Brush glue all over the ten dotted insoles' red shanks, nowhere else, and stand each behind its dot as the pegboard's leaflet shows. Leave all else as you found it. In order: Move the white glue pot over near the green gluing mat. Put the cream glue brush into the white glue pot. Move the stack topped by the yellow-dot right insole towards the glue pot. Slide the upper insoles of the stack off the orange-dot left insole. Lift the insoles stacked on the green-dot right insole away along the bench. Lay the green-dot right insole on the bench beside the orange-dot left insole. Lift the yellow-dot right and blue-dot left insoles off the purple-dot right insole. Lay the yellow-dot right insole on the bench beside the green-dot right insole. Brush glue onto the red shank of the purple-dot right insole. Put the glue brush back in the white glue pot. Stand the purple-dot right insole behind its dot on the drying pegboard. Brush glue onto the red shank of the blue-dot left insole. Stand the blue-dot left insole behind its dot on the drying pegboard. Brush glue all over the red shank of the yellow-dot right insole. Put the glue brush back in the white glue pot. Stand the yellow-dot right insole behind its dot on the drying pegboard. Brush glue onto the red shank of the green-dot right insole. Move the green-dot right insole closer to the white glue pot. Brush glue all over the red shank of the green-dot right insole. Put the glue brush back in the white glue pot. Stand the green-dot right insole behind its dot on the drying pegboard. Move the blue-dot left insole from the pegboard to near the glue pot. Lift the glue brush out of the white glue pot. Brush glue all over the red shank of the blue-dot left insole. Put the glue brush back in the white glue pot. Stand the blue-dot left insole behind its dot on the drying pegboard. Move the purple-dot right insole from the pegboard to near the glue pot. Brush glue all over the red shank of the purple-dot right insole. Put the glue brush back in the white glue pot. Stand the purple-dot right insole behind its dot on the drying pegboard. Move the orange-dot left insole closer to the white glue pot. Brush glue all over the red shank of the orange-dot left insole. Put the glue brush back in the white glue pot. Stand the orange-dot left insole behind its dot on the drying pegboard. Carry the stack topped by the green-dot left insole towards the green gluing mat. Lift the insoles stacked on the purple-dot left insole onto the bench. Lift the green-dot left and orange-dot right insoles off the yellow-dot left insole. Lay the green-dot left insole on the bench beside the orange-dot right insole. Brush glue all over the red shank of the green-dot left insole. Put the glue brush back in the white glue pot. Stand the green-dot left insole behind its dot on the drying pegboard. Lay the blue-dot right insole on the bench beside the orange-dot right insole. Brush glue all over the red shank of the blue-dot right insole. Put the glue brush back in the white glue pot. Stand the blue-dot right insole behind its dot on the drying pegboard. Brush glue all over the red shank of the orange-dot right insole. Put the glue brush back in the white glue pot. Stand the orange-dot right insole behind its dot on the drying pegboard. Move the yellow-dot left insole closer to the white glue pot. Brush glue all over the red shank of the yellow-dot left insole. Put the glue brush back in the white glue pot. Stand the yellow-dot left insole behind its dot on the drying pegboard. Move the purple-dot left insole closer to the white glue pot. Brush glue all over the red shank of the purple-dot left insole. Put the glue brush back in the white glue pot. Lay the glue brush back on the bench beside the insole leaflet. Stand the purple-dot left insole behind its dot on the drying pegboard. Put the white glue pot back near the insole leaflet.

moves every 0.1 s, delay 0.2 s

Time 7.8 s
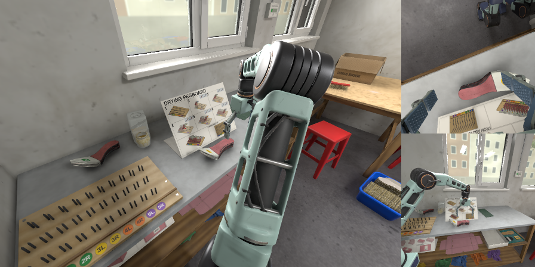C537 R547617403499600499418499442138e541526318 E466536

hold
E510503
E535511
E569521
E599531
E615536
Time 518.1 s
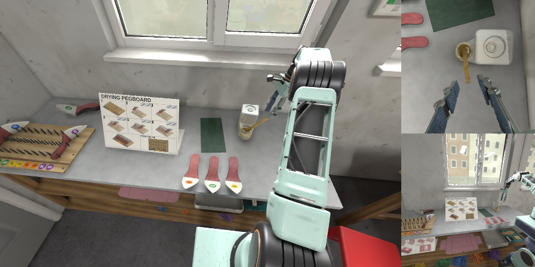C549 R592644409484599500495499600046e568555331 E506549

R497512501498505500500
R497515500499503500500
R497518499499502500500
R497518500
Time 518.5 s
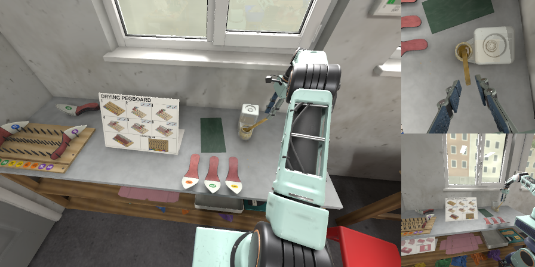C549 R592647409484599498501502600036e568557332 E506549

R497515500
R498512500
R499507500
hold
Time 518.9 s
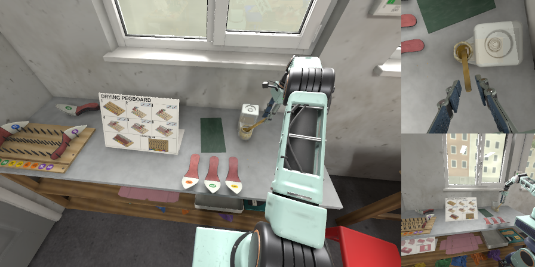C549 R590655409484599497503503600036e567560334 E506549

hold
R500500500500500500473
R500500500
hold
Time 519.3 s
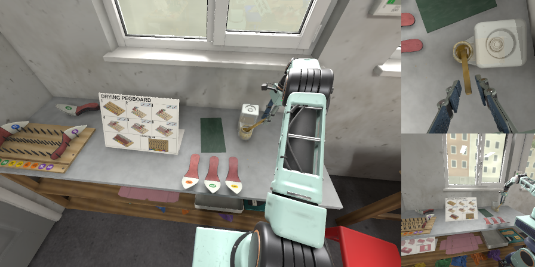C549 R590657409484599497503503600036e567560334 E506549

hold
hold
hold
hold
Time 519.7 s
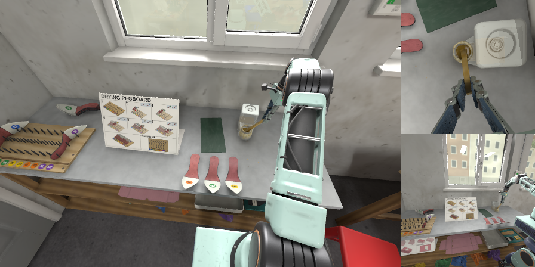C549 R590657409484599497503503600013e567561334 E506549

hold
R496495500501499496500
R492491500501499492500
R490487500501499490500
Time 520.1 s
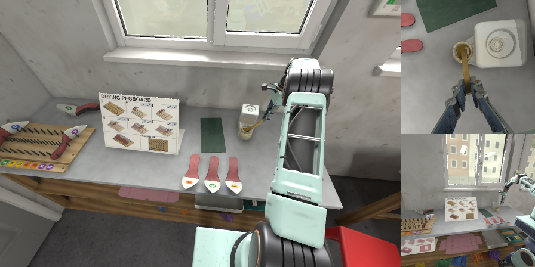C549 R590657409484599497503503600013e567561334 E506549

R489486500501498489500
R489486500501498489500
R489486500500498489500
R491483500500499490500
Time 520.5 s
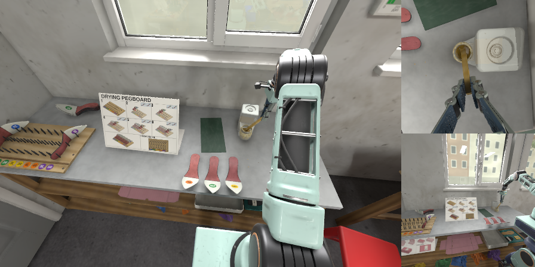C549 R586652409498600499501501600013e557551332 E506549

R492480500500500490500
R494477499500500491500
R495476500500500492500
R497481500500500494500
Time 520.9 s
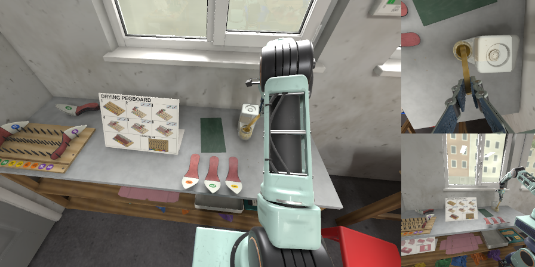C549 R582644409514599501499500600013e546545330 E506549

R497488500499500496500
R499493500499500497500
R499496500
R499498500
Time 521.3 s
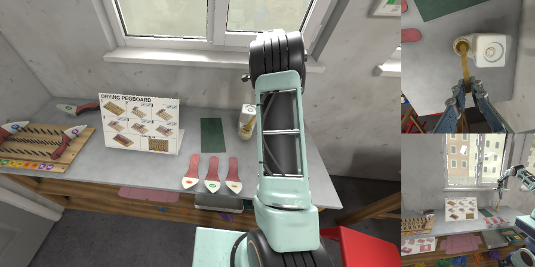C549 R581636409524597500499500600013e541542327 E506549

R499498500500500499500
R498497500
R498497500
R499497500500500499500
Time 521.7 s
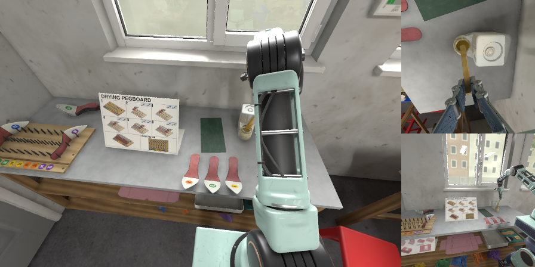C549 R580635409526597500499500600013e539541327 E506549

R499497500
R498497500
R499497500500500499500
R499497500
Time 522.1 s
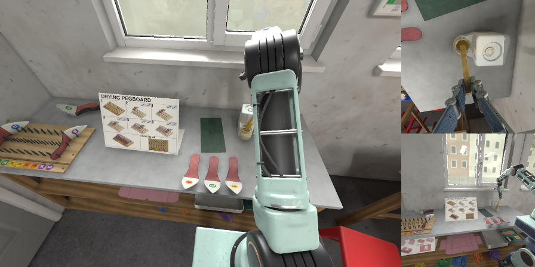C549 R579633409527596500499500600013e538541327 E506549

R499497500500500499500
R499497500
R498497500
R498497500500500499500
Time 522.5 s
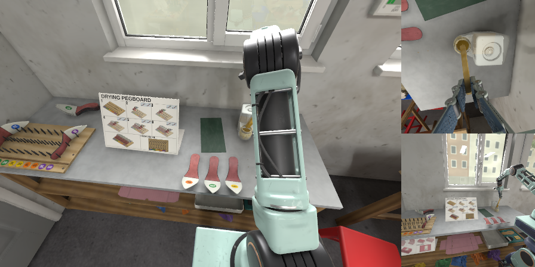C549 R579632409528596500499500600013e538541326 E506549

R498497500
R498497500500500499500
R499497500
R499497500500500499500
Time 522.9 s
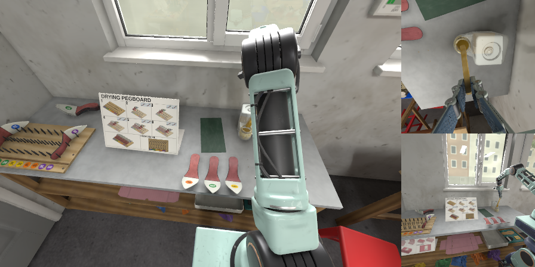C549 R578631408529596500499500600013e537540326 E506549

R499497500
R499497500500500499500
R499497500
R499496500500500499500
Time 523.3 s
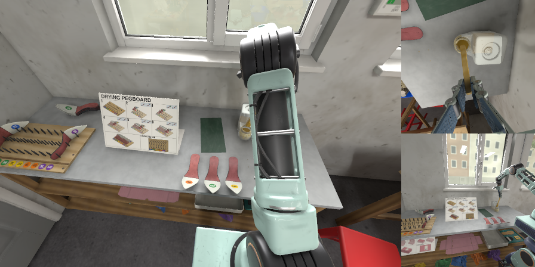C549 R577630409530595500499500600013e536540326 E506549

R500494498500500500500
R503496490501500506500
R507500481501501512500
R510507475502501516500
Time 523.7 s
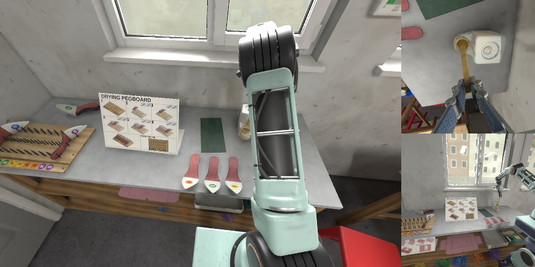C549 R577628408531595501499500600013e535539325 E506549

R511514472502501518500
R510518471502501519500
R511519471501501519500
R511520471501501519500
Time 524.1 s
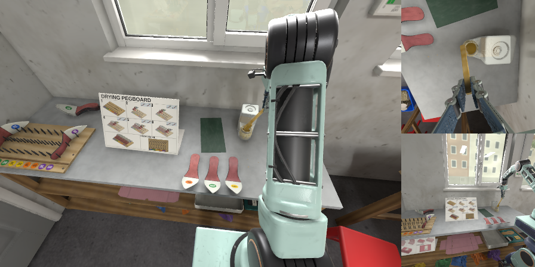C549 R581631398510599503501497600013e546531318 E506549

R510522472501501519500
R511524471501502519500
R511526471501502519500
R511526471502501519500
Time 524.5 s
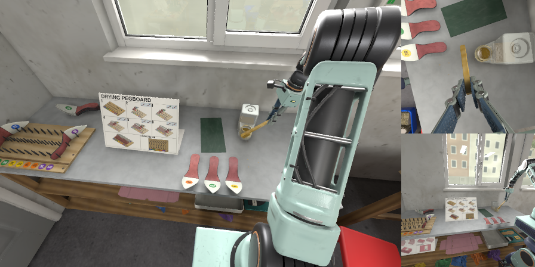C549 R586639386482598505504496600013e561529314 E506549

R511527471501501519500
R511529471501501519500
R511531471501501519500
R511533471501501519500
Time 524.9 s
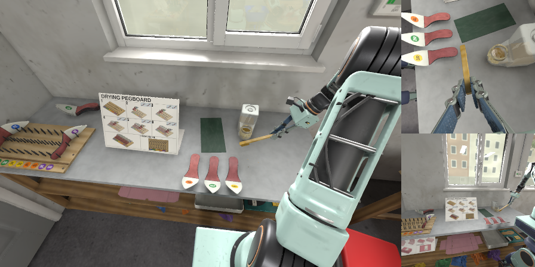C549 R591651373454589507507496600013e579536313 E506549

R512534470500501518500
R511535471500501518500
R510535472501501517500
R508529478501500514500
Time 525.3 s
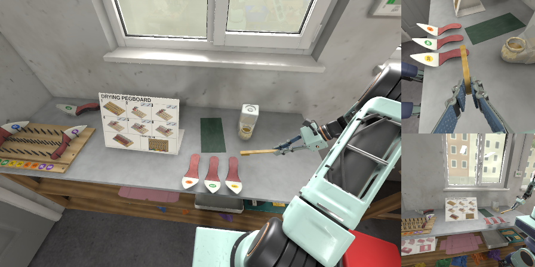C549 R596665360431572508510498600013e598552312 E506549

R506520486500500509500
R502510493
hold
R500500500500500500500
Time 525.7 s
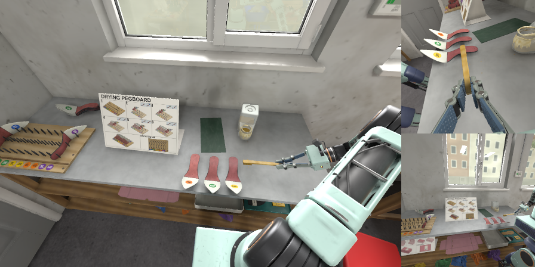C549 R600677351417555509510499599013e611572310 E506549

hold
hold
hold
B499505500
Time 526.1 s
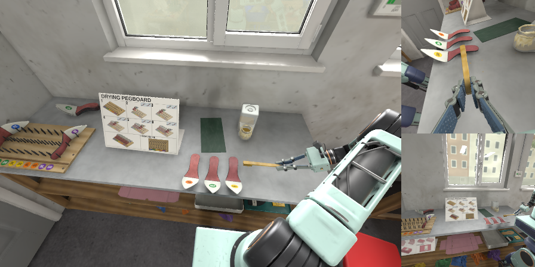C549 R600678351417555509510500599013e611573309 E506549

B498513500
B497521500
B496526500
B495528500
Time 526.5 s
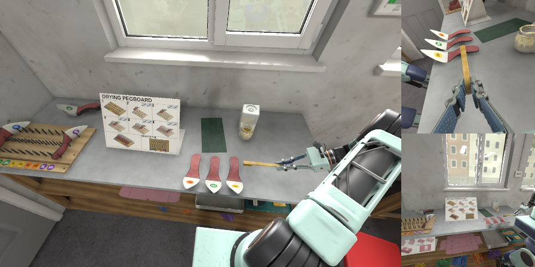C549 R599678351417555509510500599013e611573310 E506549

B496526500
B497521500
B498513500
hold
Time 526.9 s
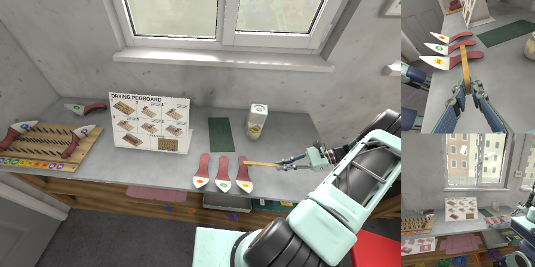C549 R600678351417555509510500599013e610573309 E506549

hold
hold
hold
hold
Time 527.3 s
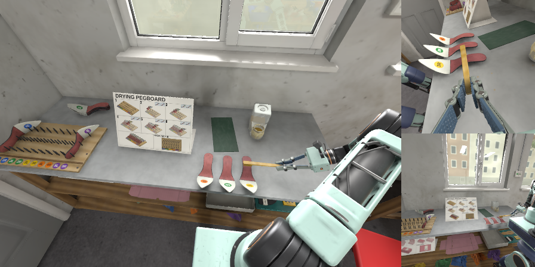C549 R600678351417555509511500599013e611573309 E506549

R501503505499500500500
R502506509498499500500
R501508511498499500500
R501508510498499499500
